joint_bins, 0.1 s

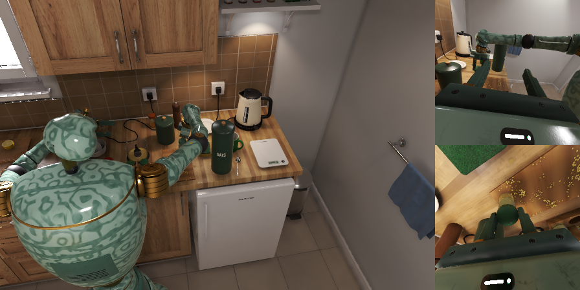R joints 76 43 -75 47 120 -93 -42, 587 -392 85, 9 24 -97, -95 32 0, 43. L joints 60 21 -54 80 -62 66 89, 486 -55 298, -17 -98 1, -98 17 1, 70. Torso joints 424. Base. Camera -711 -297 1215, 73 -16 -67, -20 -98 2

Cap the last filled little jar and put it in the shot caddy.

128 127 126 130 125 129 132 77 128 128 128 128 128 128 128 163 128 128 128 128
